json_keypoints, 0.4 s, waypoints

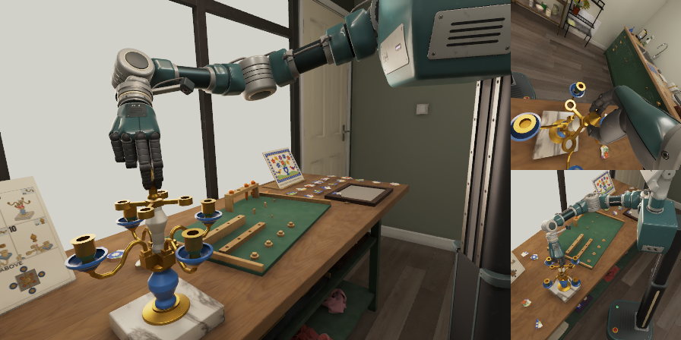R 523 108 296, 0 0 -100, -52 86 0, 22, tips 14 27 124, 24 64 126, 7 65 125, -10 41 57, -22 41 52. Base. Camera 248 553 399, 19 -96 -19, -98 -18 -4
{"arm": {"points": [522.5, 108.0, 415.8, 533.9, 89.6, 295.8, 512.1, 125.9, 295.7], "thumb": [14.0, 27.1, 124.1], "index": [24.0, 63.9, 125.7], "middle": [6.7, 64.9, 125.2], "ring": [-9.9, 41.3, 57.1], "little": [-21.7, 41.4, 51.6]}, "base": [0.0, 0.0, 0.000]}

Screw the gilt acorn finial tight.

{"arm": {"points": [523.5, 107.9, 416.3, 520.7, 94.2, 296.3, 526.5, 121.0, 296.3], "thumb": [17.3, 43.8, 119.2], "index": [22.0, 54.0, 122.8], "middle": [6.2, 57.4, 121.9], "ring": [-10.4, 41.7, 56.8], "little": [-21.1, 40.4, 52.5]}, "base": [0.0, 0.1, 0.000]}
